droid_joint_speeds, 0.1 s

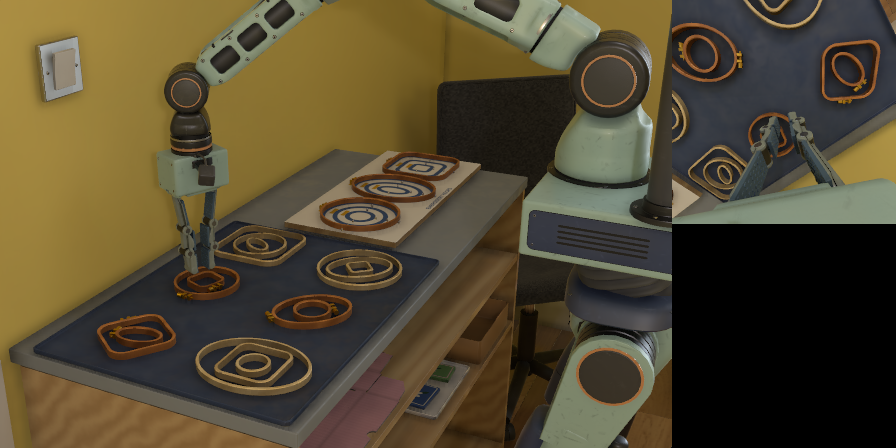R joints -7 60 20 72 -22 52 56, 612 191 87, 0 0 -100, 43 90 0, 18. Torso joints 433. Base. Camera -181 1298 693, 41 -83 -38, -90 -44 0

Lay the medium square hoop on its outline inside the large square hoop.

[-0.33, 0.41, 0.10, -0.75, -0.12, 0.34, -0.46, 0.87, 0.000, 0.000, 0.000, 0.00]
